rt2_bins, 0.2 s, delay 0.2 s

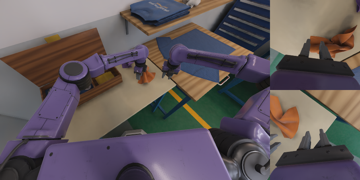R 491 -262 105, 11 -4 -99, -33 -94 0, 32. L 542 -81 65, 0 0 -100, 88 -47 0, 33. Base. Head -6 60. Camera 116 -7 608, 49 -5 -87, -10 -100 0

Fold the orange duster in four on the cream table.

0 128 128 128 128 128 128 167 128 127 121 128 128 128 166 128 128 128 128 128
